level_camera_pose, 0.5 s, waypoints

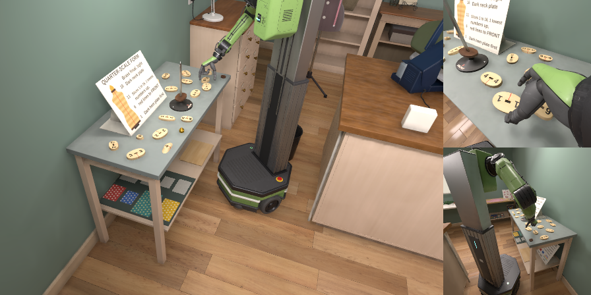R -29 974 1855, 4 87 -49, -100 6 4, 52, tips 15 0 124, 15 92 125, 6 43 74, -10 40 66. Base. Camera 1811, 4 64 77, 100 -6 0
R493744714504587451400506504052t500500500i500500500m500500500r500500500 B500500500

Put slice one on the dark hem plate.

R493754709495587452400499508053t500499500
